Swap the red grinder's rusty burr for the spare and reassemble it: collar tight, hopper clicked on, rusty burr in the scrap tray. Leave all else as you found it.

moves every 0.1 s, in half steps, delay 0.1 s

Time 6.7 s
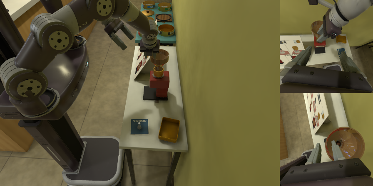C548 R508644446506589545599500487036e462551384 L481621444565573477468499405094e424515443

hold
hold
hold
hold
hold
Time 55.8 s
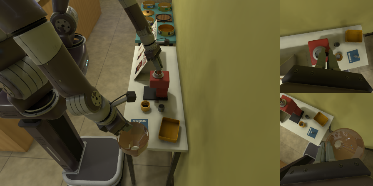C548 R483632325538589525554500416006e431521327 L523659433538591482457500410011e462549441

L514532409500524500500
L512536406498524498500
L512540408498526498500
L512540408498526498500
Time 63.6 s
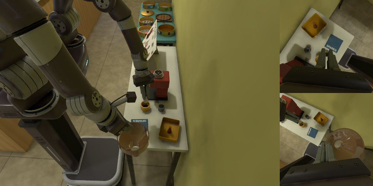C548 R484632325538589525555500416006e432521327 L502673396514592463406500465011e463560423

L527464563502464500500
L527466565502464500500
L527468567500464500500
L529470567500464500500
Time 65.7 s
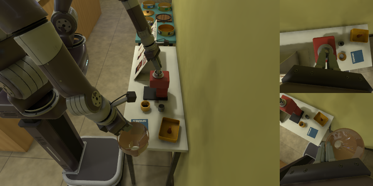C548 R484632325538589525555500416006e431520327 L522663442537592485463500407011e466550444

L498508500
L498506500
L498508500
L498508500
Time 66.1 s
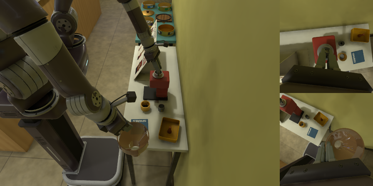C548 R484632325538589525555500416006e431520327 L522665442537592485463500407011e466552444

L498506500
L498506500
hold
hold
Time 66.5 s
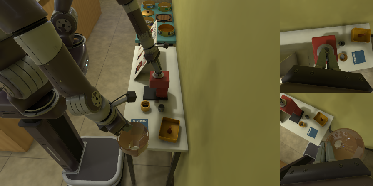C548 R483632325538589525555500416006e431520327 L522667442537592485463500407011e466554444

hold
L500498500500500500500
hold
hold
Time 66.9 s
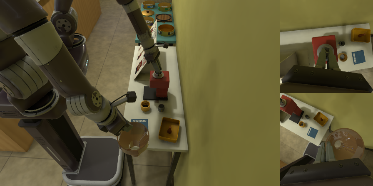C548 R484632325538589525555500416006e432521327 L522667442537592485463500407011e466554444

hold
L498498500500500500520
hold
hold
hold
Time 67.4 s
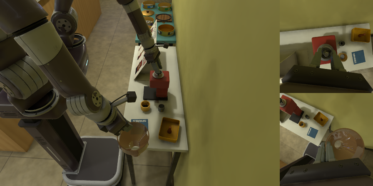C548 R484632325538589525555500416006e432520327 L522667441537592485463500407031e466554444

hold
L498480500500502500500
L498458498500504500522
L499460476502512504500
L502474450506522510500
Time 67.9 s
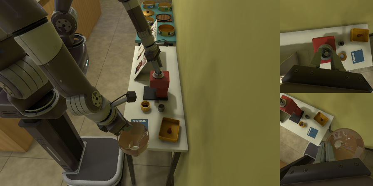C548 R484632325538589525555500416006e431520327 L522662441537592485462500408033e466550444

L505494432507530512500
L507512424505532512500
L507528424507532512500
L505540430508534510500
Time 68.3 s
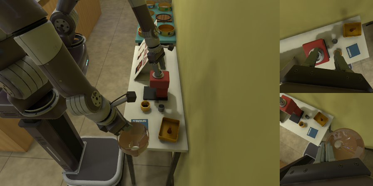C548 R484632325538589525554500416006e431520327 L524661427526595483444500417053e474545436

L505550440508534508500
L504558450510534508500
L504566460510534508500
L503572468510532508500
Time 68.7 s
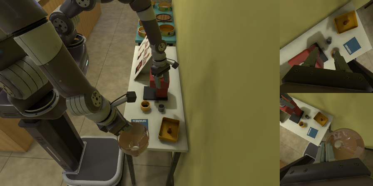C548 R484632325538589525554500416006e431520327 L525670415515598485426500432053e483555426

L501576478512532507500
L501578486512532505500
L498578492510532504500
L498576496510532504500
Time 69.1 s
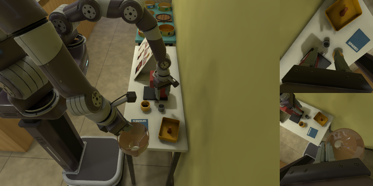C548 R484632325538589525554500416006e431520327 L525687408504600492412500453053e488572419

L500562500510526502500
L498546502508520500500
L498524502
hold
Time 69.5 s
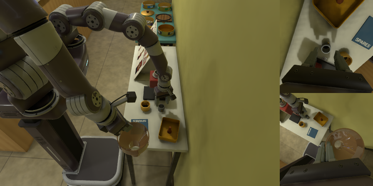C548 R484632325538589525554500416006e431520327 L525704407499600500403499475053e489588416

L500500502500500498500
hold
hold
L498510502
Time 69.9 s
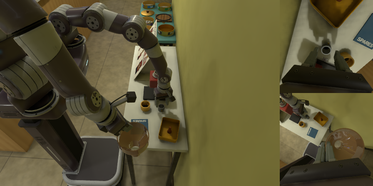C548 R483632325538589525555500416006e431520327 L525705408500600500403500476053e489589416

L498524504
L498526504
L498520502
L498510500
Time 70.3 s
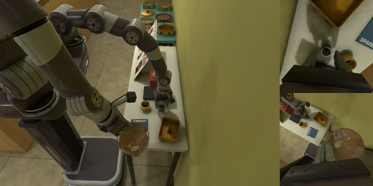C548 R484632325538589525555500416006e431520327 L525709408500600500403500476053e489593416

L498502500
hold
L498498502500500500460
L498498502500500500460
